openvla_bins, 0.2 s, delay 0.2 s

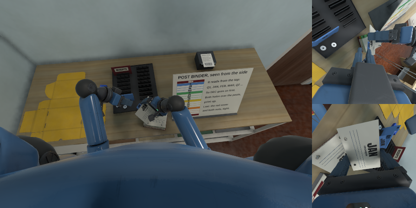R -34 20 784, -52 9 85, -67 -66 -35, 89. L -140 -8 719, 56 22 80, 71 36 -60, 15. Base. Head 0 66. Camera 855, 0 -41 -91

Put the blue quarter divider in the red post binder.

133 133 134 99 164 166 214 122 115 149 138 112 177 41 128 128 128 128 128
